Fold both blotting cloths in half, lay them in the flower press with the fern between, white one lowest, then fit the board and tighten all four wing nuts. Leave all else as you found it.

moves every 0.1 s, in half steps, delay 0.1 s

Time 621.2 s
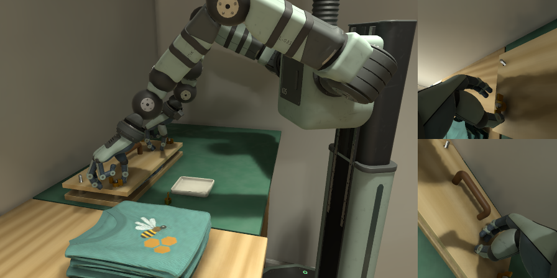C518 R459582476502600500401502514013t512526605i520551605m505552605r492534555e496486517 L442581411500600500589500546042t511489605i520434605m505434605r492466555e510484404

Rt502510497i500501500 Lt498496499
Rt501506499m500502501 Lt499496500
R506516504t501502500i501504502 Lt500496500
R506516504t500499501i501506502m500504502
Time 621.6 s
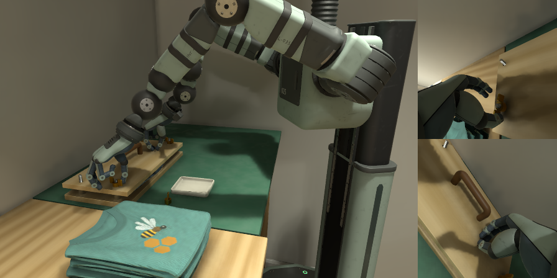C518 R459583476500600500401500514002t514535602i519549604m505550604r492534555e496487516 L442581411500600500589500546041t510488604i520434605m505434605r492466555e510484404

R506518504t500497501i501506502 Lt501495500
Rt499495501i501507502m500505502 L497500491
R506520504t499493502i501508503m501505502 L493500479
Rt499492503m501506503 L484498476t501495500
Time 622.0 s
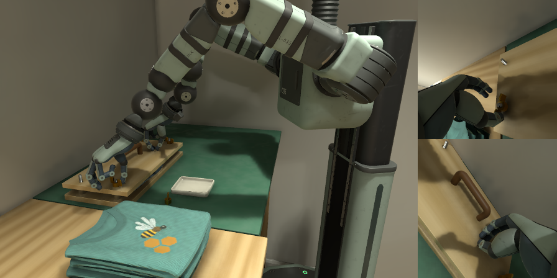C518 R459583476500600500401500514003t514534602i519549604m505550604r492534555e496487516 L442581409500600500589500546040t512488605i520434605m505434605r492466555e510484403

Rt499491503i501509503 L476500478
Rt498490503i501510503 L467500490
Rt498488502i502511502m500506502 L463500504
Rt498487502i502511502m500506502 L469500521
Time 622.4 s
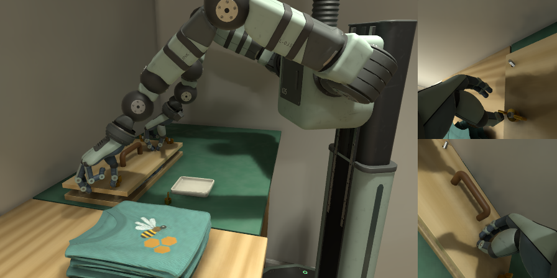C518 R459582476500600500401500515005t514533603i519549605m505551605r492534555e496487516 L436581406500600500589500546040t511487605i520434605m505435605r492466555e508487403

R504520505t498486502 L478500535
Rt498486502i502511502 L494500540
Rt498487502 L511500539t504498499
Rt498488502i501509502 L525502530t504500500
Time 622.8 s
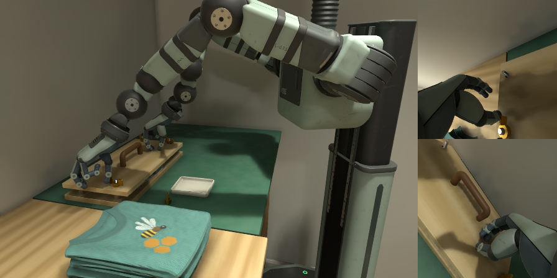C518 R458582476500600500401500515013t513527604i520553605m505553605r492534555e496486516 L434581413500600500589500546035t510482604i520434605m505435605r492466555e508488408

Rt498489502 L532502519t504503500
R506520504i501508502m501504502 L533502504t503505501
R506520504 L531502492t502507501
Ri501506502 L523502482t500508501
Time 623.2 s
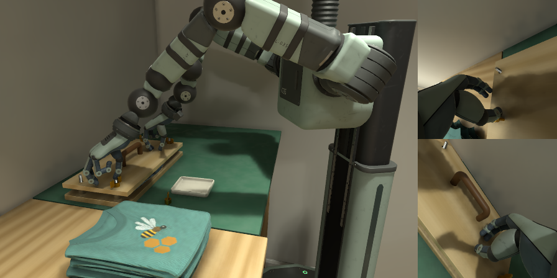C518 R458582476500600500401500515018t513524605i520555606m506554606r492534555e496486516 L440581414500600500589500546034t516481604i520434605m505434605r492466555e509485407

R506520504m500502502 L515504476t498502500i500501500m500501500
Rt498494501 L509502482t496497500i500504500m500505500
Rt498495501i501505501 L509502495i500505500
Rt498497501i501505501m500502501 L509502501498502501500m500505500
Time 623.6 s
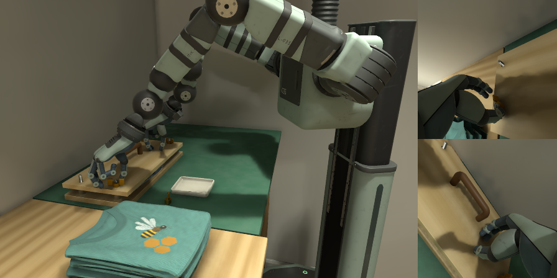C518 R458582476500600500401500515020t512521605i520554606m506554606r492534555e496486516 L443581412500600501589500546031t517482604i520438605m505438605r492466555e510483405

R506520504t498498501i501504501m500501501 L509502503498506501500t496496500i500504500m500505500
Rt499500500i500503500 L507502502500512500500i500504500
R506520504t499501500 L506500500500518500500
R506518504t499502500i500502500m499500500 L502500499500526500500t498498499i499501500
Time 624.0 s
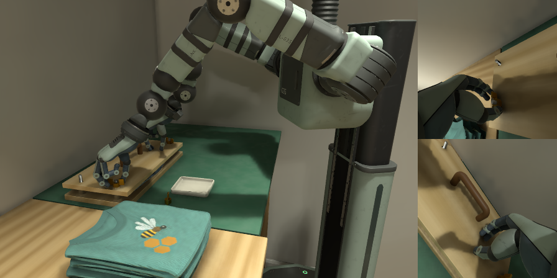C518 R458582476501600500401501515021t512521606i520556606m506554606r492534555e496486516 L444581413500600500592500538024t515478604i520441605m505443605r492466555e511482403

Rt499503500 L499500498500534500500t499493498i499502500m500503499r500500497
Rt499504500i500499500 L499500498500536500500t499489497i499504499m500504498
R506518504t499504499i500498499m500499499 L499498498498538501500t499487497i500507499m500506498
Rt500505499i500497499 L497498499498538501500r500500498
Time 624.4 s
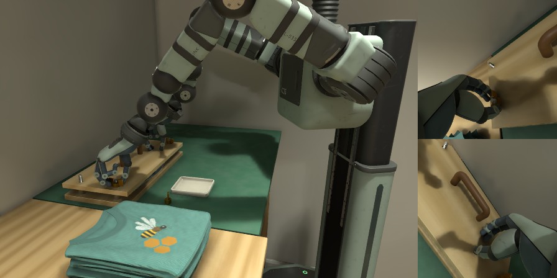C518 R459582476501600500401501515020t512523606i520556606m505554606r492534555e496486516 L445582413500600500599500513016t516474603i519443605m505447603r492466553e512481398

Rt500505499i500497499 L495498497500538500500i500506499r500500498
Rt500505499i500498500m500499500 L496498499500538500500t498494498i500504499r500500498e503506463
Rt500505499i500498500 L494498500500538500500r500500498
R501518504t500505499 L494498500500538500500t497491497i499506498m500502500r500500498
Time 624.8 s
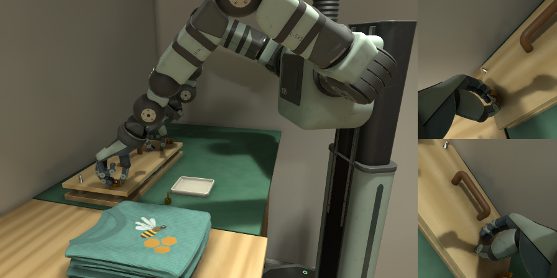C518 R459582476502600500401502515016t512524605i520553606m505552605r492534555e496486517 L444582413500600500598499483014t517473604i520444605m505450603r492466550e513481391

Rt500506499 L496498499500538500500t497490497r500499498
L496498501500538500500t497489497i500506499r500499498
Rt500507499 L496498501501538502500m500501500
R502518506t500508499 L496498501501540502500r500499499
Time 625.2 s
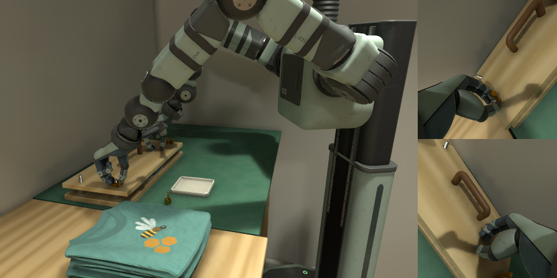C518 R459582476502600500401502515016t512524605i520553606m505552605r492534555e496486517 L444582412500600500592500460012t518472604i519444605m505451603r492465548e513483386

Rt501508498i499499500 L496498501500540500500t496492498m500499501r500499499
Rt501508498 L497498503500538500500t495495499i500505499m500498501
L497498503500538500500t494497499m500497501
Rt502507498i500500499 L499498504500540500500t493498500i501504500m500497501r500500501
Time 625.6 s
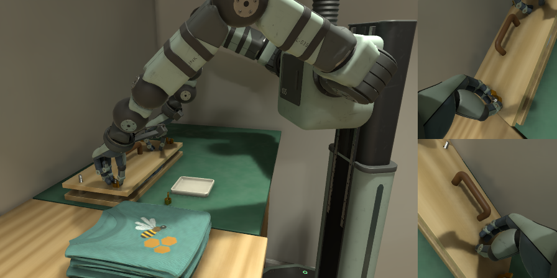C518 R459582476501600500401501514011t512527604i520551605m505551605r492534555e496486516 L443582412500600500577500436014t521473604i518444605m505450604r492464547e512486384

L501498504500540500500t492498500i501503500r500501502
Ri500501500 L501500504499538498500t492499500m500498501r500501503
R504518507t502503500m501502501 L501500504499538498500r500501503
Rt501501500i500502501 L503500503500540500500r500501503
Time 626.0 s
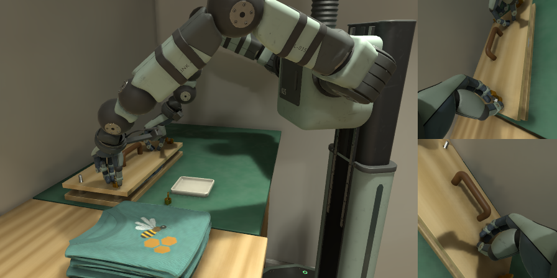C518 R459583476501600500401501514007t512531603i520550604m505551604r492534555e496486516 L443581413500600500557500418016t523474604i518443606m505447605r492465550e510490383

Rt501500500m501503501 L503500503500540500500t490500500i502503499m500499500
Rt501499501 L503500503499540498500r500501502
Rt501498501i500503501 L504500505499540498500r500500502
Rt501497502i501503502m500504502 L504500505500540500500
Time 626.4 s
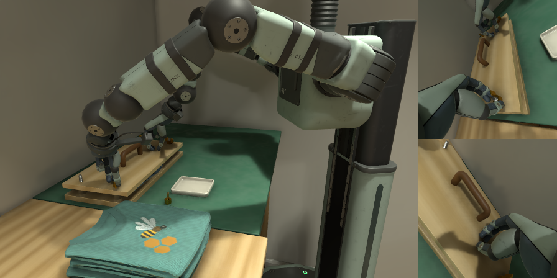C518 R459583476501600500401501514007t513531603i519550604m506551604r492534555e496486516 L442582413500600500533500406017t524474604i517443606m505446605r492466553e508497383

Ri501504502 L506500504500538500500
Rt500495502 L505500503499528498500r500500501
hold
Rt500494501i501506501
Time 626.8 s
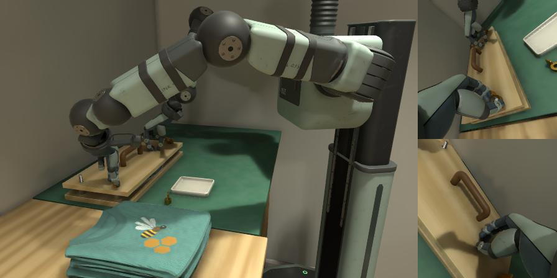C518 R459582476501600500401501514008t513531604i520550605m506552605r492534555e496486516 L442581413500600500516500401016t525473604i517443606m505446605r492466554e506502384

R506518504t500493501
Rt500492501 L507500502500502500500t487500500
Ri501506502 L507500502500490500500r500500499
Rt499491502i501507502m500504502 L507498502501476497500t489500500i501503499
L509494501501462497500t489501501
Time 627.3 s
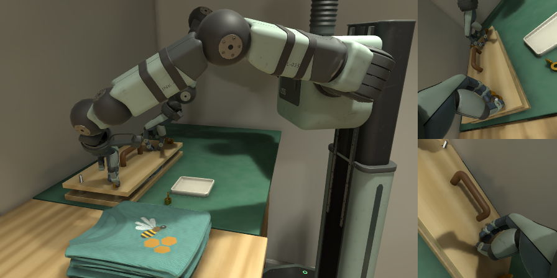C518 R458582476500600500401500515009t513529603i520550605m505552605r492534555e496486516 L443581413500600500525500403016t523473604i517443606m505446605r492466553e507498384

Rt499491502i501508502 L509484501502448499500t490503501i501502500m500498500r500500501
Rt499491502 L511464503500442500500t492507500i502498500m500494500r500500502
Rt500490502i501508502m500504502 L517444501500440500500t494507500i502497500
Ri501508502 L544450500500438500500i502498499e551416494
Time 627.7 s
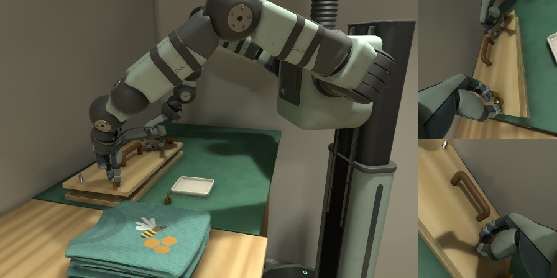C518 R459582476500600500401500514011t513528604i520551605m505552605r492534555e496486516 L445576413500600500556500417022t515478605i519442606m505443605r492466555e514483384

Ri501508502 L573468499500438500500i501499500
Rt500491502 L596484498500440500500
L601496499500440500500
L592514499499440498500
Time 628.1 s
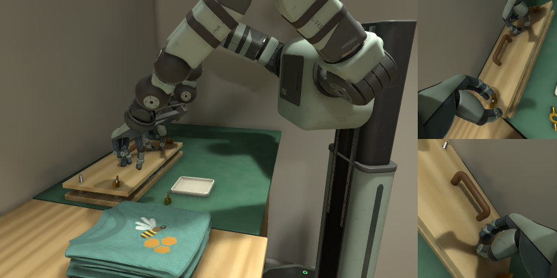C518 R459582476500600500401500514015t512525604i520552606m505553606r492534555e496486516 L461570413500600500587500450028t513481605i520440605m505440605r492466555e526467383

L576528500499442498500
Rt501494502 L547538501500452500500
Ri501506501 L522542503500466500500
Rt501496501 L505530503500480500500
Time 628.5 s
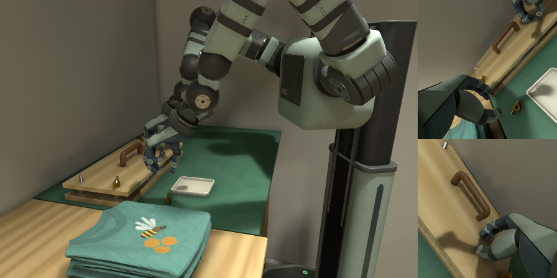C518 R459582476501600500401501514018t512523605i520555606m505554606r492534555e496486516 L475576413500600500599500486028t513481605i520441605m505440605r492466555e525465392

Rt501497500i500503500m500501500
Rt501498500i500501500
R506518504t501499500
Rt501500500i500499500m500500499 L501502502
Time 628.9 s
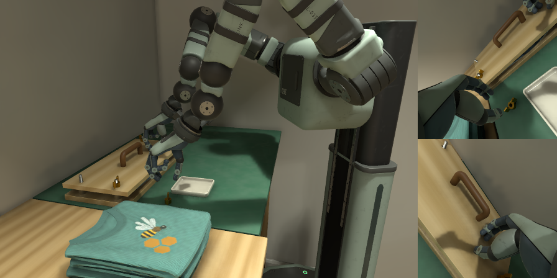C518 R459582476501600500401501515020t512523605i520557606m505554606r492534555e496486517 L475578413500600500600500492028t513481605i520441605m505440605r492466555e524466394

Rt501501500 L499518504
Ri500498499m500499500 L499536509499500498500
Rt501502500i500497499m500498500 L499548509
Rt501503500i499496499 L499552509
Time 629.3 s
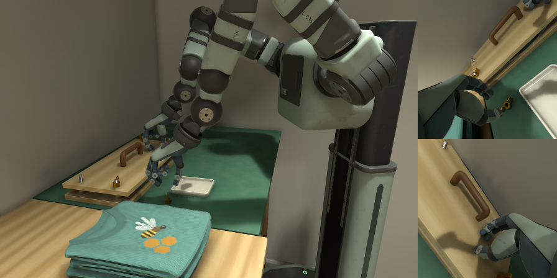C518 R459582476501600500401501515018t512523605i520555606m505553606r492534555e496486517 L475585414501600500600499492028t513481605i520441605m505440605r492466555e519471395

L500548506
R503516503t501503499 L499538504
Rt501503499 L498522501
Rt501504499 L500508500
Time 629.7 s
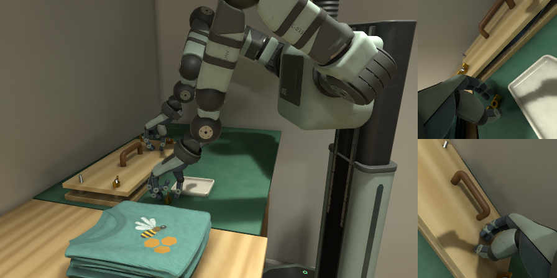C518 R459582476502600500401502514016t512524605i520553605m505552605r492534555e496486517 L475593415501600500600499492028t513481605i520441605m505440605r492466555e514478396

hold
R503516503t501505499
R503518503 L500500500
Rt501506499 L499504498
R501518504 L498508494
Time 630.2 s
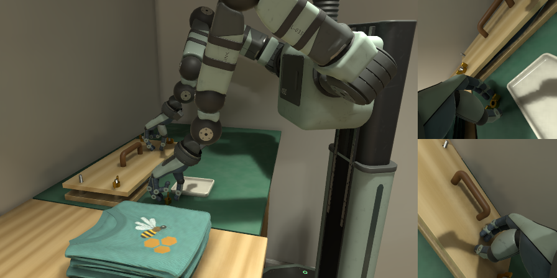C518 R459582476501600500401501515016t512524604i520553605m505552605r492534555e496486517 L475593415500600500600499492028t513481605i520441605m505440605r492466555e514478396

Ri501499500 L498510494
Rt501507499 L497510499
L500500500t500496500i500503500m500502500
Rt501508499m500501500 Lt500494500i500505500m500505500
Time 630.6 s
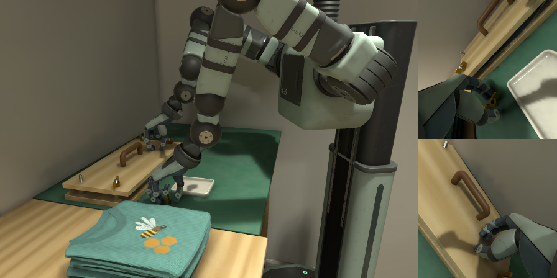C518 R459582476501600500401501514015t513525605i520552605m505552605r492534555e496486517 L475594414501600500600499492027t513481605i520441605m505441605r492466555e513479395

Lt500494500
Lt500495500i500506500m500505500
Rt502508499 Lt500494500i500505500m500505500
Ri499499501m500499500 Lt500494500i500505500m500505500
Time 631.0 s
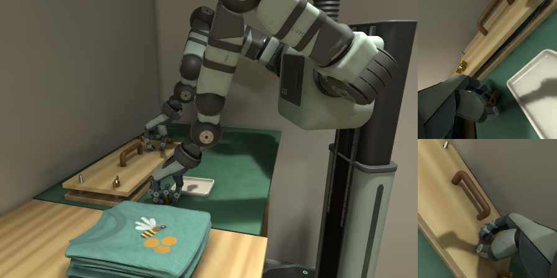C518 R459582476502600500401502514015t512525605i521552605m505553605r492534555e496486517 L475594414501600500600499492016t513476605i520448606m505447605r492466555e513479395

Rt502508499 Lt500494500i500506500m500505500
Ri499500500 Lt500497499i500501499m500505500
Lt500498499m500505500
Li500500499m500505500
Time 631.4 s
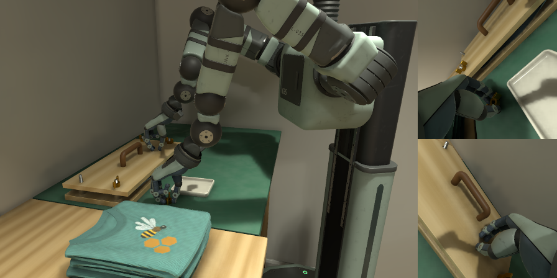C518 R459582476501600500401501514009t513530604i520550605m505552605r492534555e496486517 L475594414501600500600499492011t513475605i520450605m505452605r492466555e514479395

Ri500502500 Lt500493499i499503500m500500499
Rt501501499m500501500 Lt500487497i499506499m500502498r500500499
Rt501499500i500503501 Lt501482495i499508498m500504497r500500497
Rt501498500 Lt501483494i499508497m499506497
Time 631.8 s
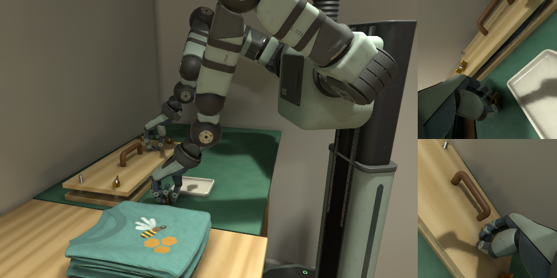C518 R459583476501600500401501514006t513532603i519550605m505551605r492534555e496487516 L475594414501600500600499492009t512473605i520450606m505453605r492466554e514479395

R504518505t500497500i501504501 Lt502483494i498509497m499507497
Rt500496501 Lr500500498
Rt500496501i501505501m500502501 Lt503485495r500500498
R506516504t500495502i501506502 L499500503i498510496m500505498r500500498
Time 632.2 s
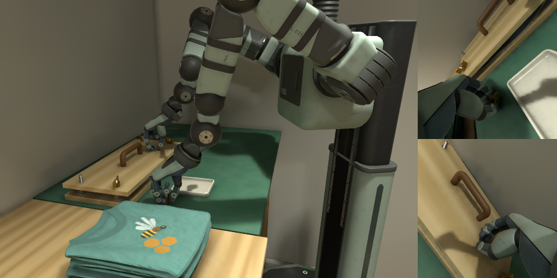C518 R459583476500600500401500514007t514531603i520550604m505551604r492534555e496487516 L475594414501600500600499492007t511472605i520450606m505454604r492466551e514479395

R506498504t500494502m500502502 L498480501
R505472503501498497500t500493502i501507502 L500454500t504485495r500500498
R506434492500490500500t499495501 L506432485500488500500
R513404477500480500500t499499500i500499500m500499500 L509420463500474500500
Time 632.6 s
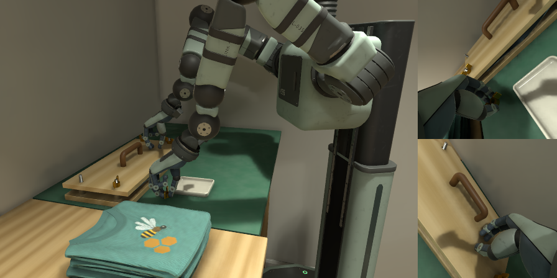C518 R459574475501600500400501509017t513525605i521556606m505553606r492534555e499482518 L474584412501600500600499498007t512472605i520450606m505454605r492466549e519471395

R524418450500474500500t499501500i499496499m500499499 L512432435500464500500i498511496r500499498
R528450419500472500500 L512456408500454500500
R528480400500472500500e498494444 L508474390500450500500
R528496394500474500500e493506433 L507478386500450500500
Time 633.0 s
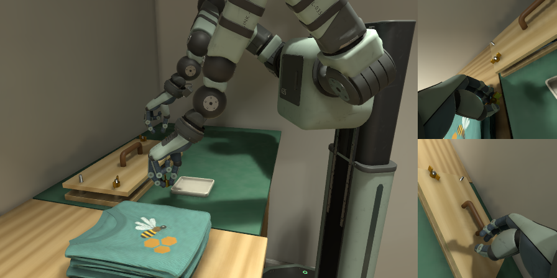C518 R464564461501600501400501491014t512526605i520552605m505552605r492534555e503474513 L477575395501600500596499527007t513472605i521450606m505455605r492465547e528463391

R532502393500476500500e495510428 L510476389500450500500
R535502394501476502500 L513474393498450501500
R538500397499474503500 L513474393498450501500
R536502398498474501500 L511474393498450501500
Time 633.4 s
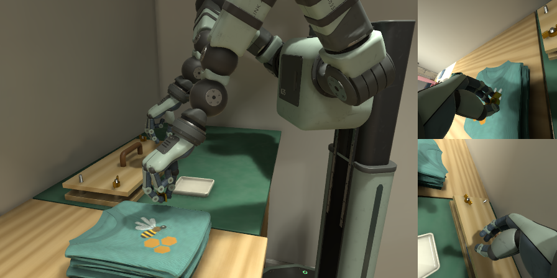C518 R471565438500600501404501473014t512526605i520552605m505552605r492534555e503476497 L479570372501600500580499560007t513472605i521450606m505455605r492465547e533461385

R531502397500476500500 L509476394500450500500
R530502400500476500500 L510476396500452500500
R528500417498480501500 L509480413498460501500
R522500440498484501500 L508484436498470501500
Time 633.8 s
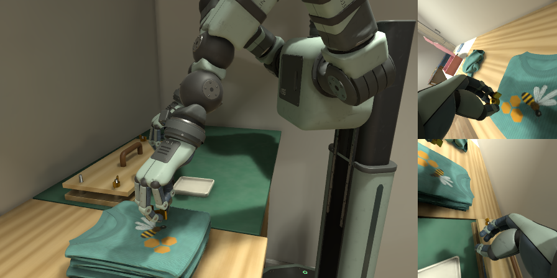C518 R477565417500600501410501457014t512526605i520552605m505552605r492534555e506478483 L481566350501600501555499583007t513472605i521450606m505455605r492465547e536461380

R513500468 L506488467498484501500
hold
hold
L501498504500500500500
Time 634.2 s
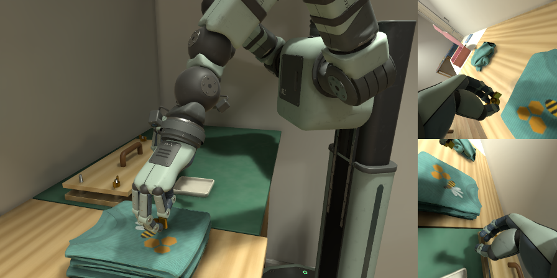C518 R479565412500600501411501454014t512526605i520552605m505552605r492534555e507479480 L482565345501600500549500587007t513472605i521450606m505455605r492465547e536461379

Li497512495m500503498r500499500
R503498501500498500500
B501501495
B502502483
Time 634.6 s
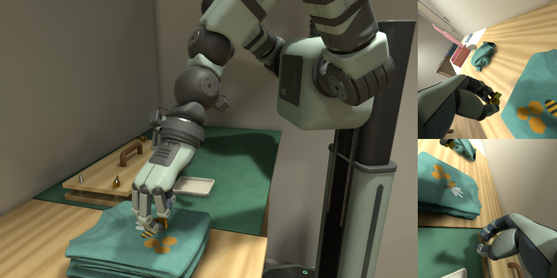C518 R479565413500600501411501454014t512526605i520552605m505552605r492534555e507479481 L481565345501600500549499587007t512472605i521451605m505454604r492464547e535461379

B504503469
R499500504 B506504456
B508505445
B510505436
